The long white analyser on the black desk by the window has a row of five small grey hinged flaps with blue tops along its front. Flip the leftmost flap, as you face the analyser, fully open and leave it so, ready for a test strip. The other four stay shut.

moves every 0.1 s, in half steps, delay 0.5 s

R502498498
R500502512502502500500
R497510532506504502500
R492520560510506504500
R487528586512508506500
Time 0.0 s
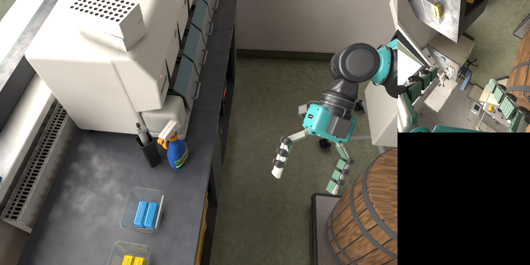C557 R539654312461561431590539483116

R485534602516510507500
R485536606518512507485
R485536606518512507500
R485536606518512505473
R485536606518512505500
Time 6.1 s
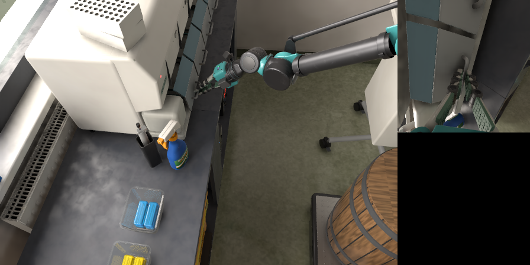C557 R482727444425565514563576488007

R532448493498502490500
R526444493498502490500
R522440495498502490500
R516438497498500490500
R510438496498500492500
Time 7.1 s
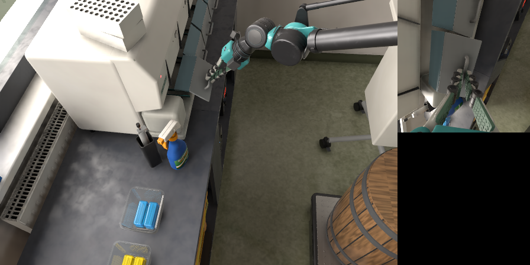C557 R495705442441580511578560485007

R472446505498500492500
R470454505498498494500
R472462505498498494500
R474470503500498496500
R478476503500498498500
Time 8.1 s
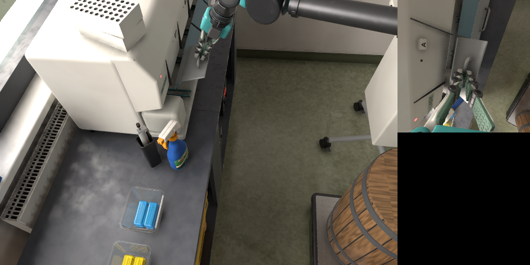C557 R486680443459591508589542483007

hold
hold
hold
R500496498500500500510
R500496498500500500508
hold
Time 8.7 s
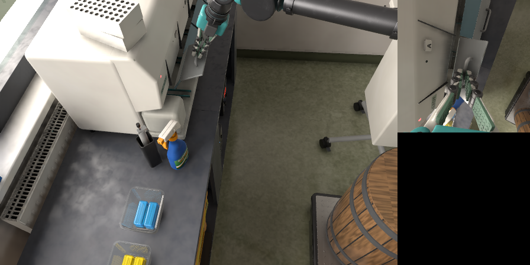C557 R485679444460591508590541482007

hold
hold
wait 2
R506484498500498502500
R512468496500498504540
R528450493500500502540
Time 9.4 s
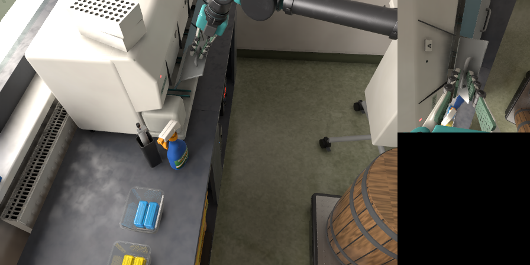C557 R485679443460591508590541482017

R542438491502500500540
R554438488502500500540
R562444486500500500540
R571454484500500500540
R575464484500500500540
R562476486500500500540
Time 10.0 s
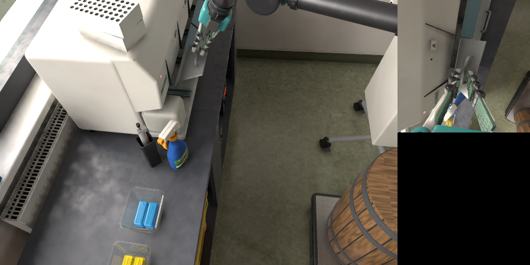C557 R489671443459591508589542483015

R542486491500500500540
R522494495500500500540
R508496496500500500529
R502498498
hold
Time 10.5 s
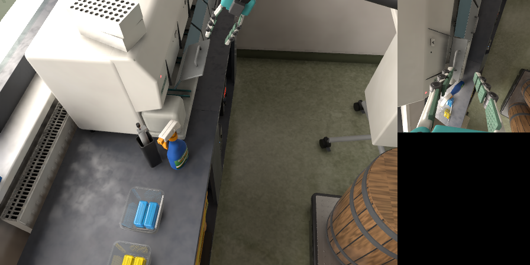C557 R507659439459591508589542483066

hold
R502496498
hold
hold
hold
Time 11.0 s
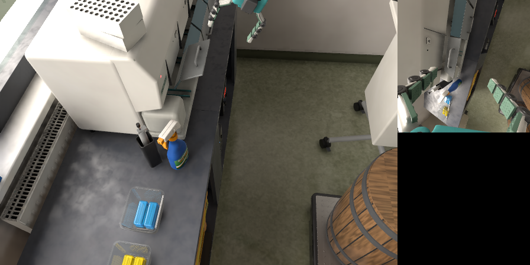C557 R511658439459591508589542483116

hold
hold
hold
hold
hold
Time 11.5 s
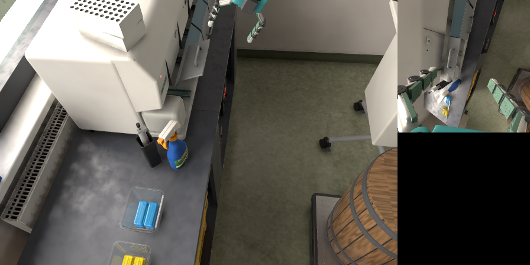C557 R511658439459591508589542483116

hold
hold
hold
hold
hold
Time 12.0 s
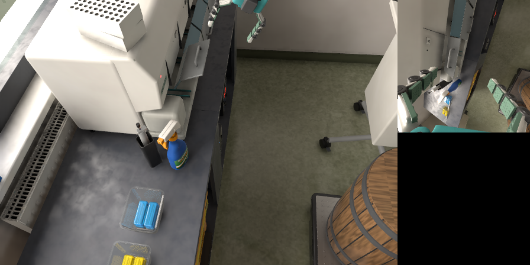C557 R511658439459591508589542483116

done
